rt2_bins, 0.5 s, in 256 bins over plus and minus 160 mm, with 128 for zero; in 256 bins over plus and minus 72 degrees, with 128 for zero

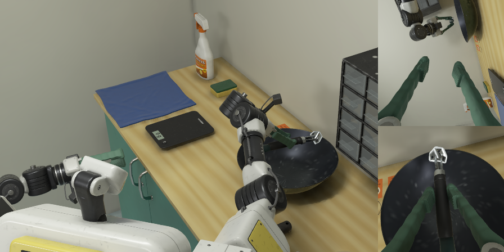R 894 -263 156, 45 -54 -71, -77 -64 0, 23. L 618 192 203, 58 -81 6, 44 25 -86, 45. Camera -717 -575 1310, 77 31 -55, 33 -94 -7

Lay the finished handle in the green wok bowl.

0 130 128 104 128 128 128 255 128 128 128 128 128 128 161
